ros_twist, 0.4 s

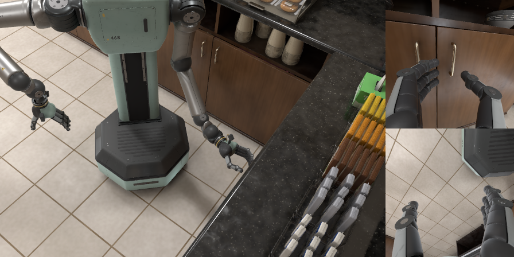R 208 -387 628, 0 0 -100, 0 100 0, 126, tips 0 -75 145, 23 74 147, 0 74 147, -23 74 147. L 477 444 552, 86 50 0, 50 -86 0, 43, tips 0 32 145, 23 -29 147, 0 -29 147, -23 -29 147. Camera 1262 14 1915, -59 14 -79, 16 99 5

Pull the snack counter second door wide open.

right_twist: {linear: {x: 0.000, y: 0.000, z: 0.000}, angular: {x: 0.00, y: 0.00, z: 0.00}}
right_gripper: {position: 0.126}
right_thumb: {thumb_x: 0.000, thumb_y: 0.000, thumb_z: 0.000}
right_index: {index_x: 0.000, index_y: 0.000, index_z: 0.000}
right_middle: {middle_x: 0.000, middle_y: 0.000, middle_z: 0.000}
right_ring: {ring_x: 0.000, ring_y: 0.000, ring_z: 0.000}
left_twist: {linear: {x: 0.087, y: 0.024, z: -0.003}, angular: {x: 0.00, y: 0.00, z: 0.00}}
left_gripper: {position: 0.027}
left_thumb: {thumb_x: 0.000, thumb_y: -0.015, thumb_z: 0.000}
left_index: {index_x: 0.000, index_y: 0.020, index_z: 0.000}
left_middle: {middle_x: 0.000, middle_y: 0.020, middle_z: 0.000}
left_ring: {ring_x: 0.000, ring_y: 0.020, ring_z: 0.000}
